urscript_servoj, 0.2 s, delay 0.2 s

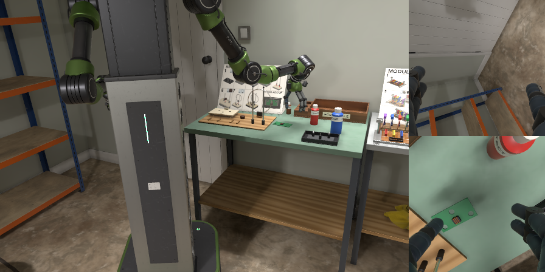R joints 62 28 67 35 -96 91, 381 -678 843, -9 -3 -100, -85 -52 9, 89, tips 0 -53 146, 12 53 147, -12 52 147. L joints 1 -50 137 1 -67 -2, 316 221 901, 87 0 -50, -50 0 -87, 126, tips 0 75 145, 12 -74 147, -12 -74 147. Torso joints 657. Base. Camera -1258 -238 1367, 93 3 -37, 1 -100 -6
servoj([1.0793, 0.4819, 1.1645, 0.6082, -1.6825, 1.5803]) # right
rq_move(76) # right
set_thumb([0.000, -0.053, 0.146]) # right
set_index([0.012, 0.053, 0.147]) # right
set_middle([-0.012, 0.052, 0.147]) # right
servoj([0.0258, -0.8703, 2.3910, 0.0107, -1.1724, -0.0288]) # left
rq_move(0) # left
set_thumb([0.000, 0.075, 0.145]) # left
set_index([0.012, -0.074, 0.147]) # left
set_middle([-0.012, -0.074, 0.147]) # left
set_torso([0.657])
set_base([0.000, 0.000, 0.0000])

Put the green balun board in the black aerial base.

servoj([1.0023, 0.2557, 1.3917, 0.4602, -1.1713, 2.3374]) # right
rq_move(147) # right
set_thumb([0.000, -0.034, 0.130]) # right
set_index([0.012, 0.033, 0.132]) # right
set_middle([-0.012, 0.033, 0.132]) # right
servoj([0.0228, -0.8705, 2.3911, 0.0094, -1.1720, -0.0259]) # left
set_base([0.000, 0.000, 0.0001])
